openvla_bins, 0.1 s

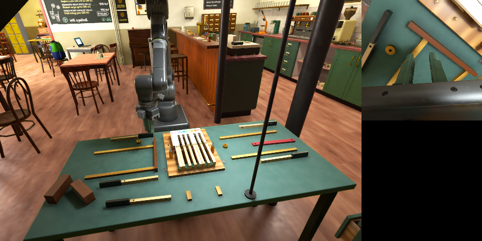R -151 43 898, 2 88 47, 78 28 -56, 24. Base. Camera 1323, -3 -87 -49

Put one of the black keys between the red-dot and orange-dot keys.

117 125 135 129 147 138 56 128 128 128
